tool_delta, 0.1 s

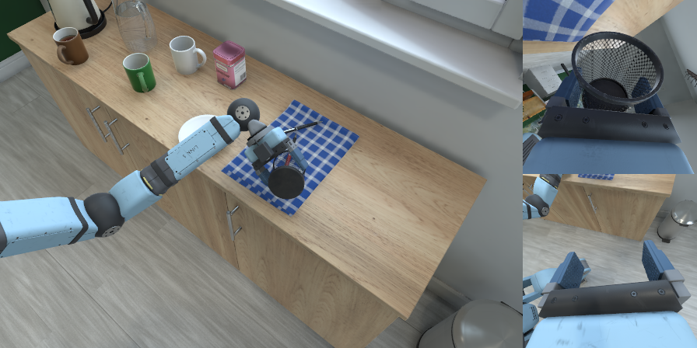R -120 525 -70, 24 56 79, 96 -2 -27, 94. L 49 726 498, 58 49 -65, 75 -62 21, 79. Camera 1557, -1 82 57, 100 2 0

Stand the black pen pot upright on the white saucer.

R500500500 L500500498501506508492
